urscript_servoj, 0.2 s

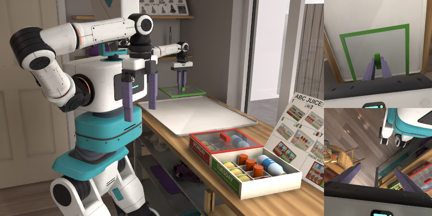R joints 146 48 -108 117 -47 97 -115, 316 -197 1098, 0 0 -100, 0 100 0, 128. L joints 78 122 -79 52 -86 94 -108, -6 803 926, 0 1 -100, -64 -77 -1, 19. Torso joints 303. Base. Camera 812 -992 1394, -45 84 -29, 88 47 0
servoj([2.5450, 0.8422, -1.8814, 2.0379, -0.8175, 1.6953, -2.0010]) # right
rq_move(0) # right
servoj([1.3639, 2.1311, -1.3869, 0.9136, -1.4945, 1.6363, -1.8936]) # left
rq_move(216) # left
set_torso([0.303])
set_base([0.000, 0.000, 0.0000])

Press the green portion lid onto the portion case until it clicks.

servoj([2.5443, 0.8432, -1.8816, 2.0379, -0.8177, 1.6950, -2.0017]) # right
servoj([1.3393, 2.2270, -1.3365, 1.2292, -1.4544, 1.6601, -1.6677]) # left
rq_move(255) # left
set_base([0.000, 0.000, 0.0001])
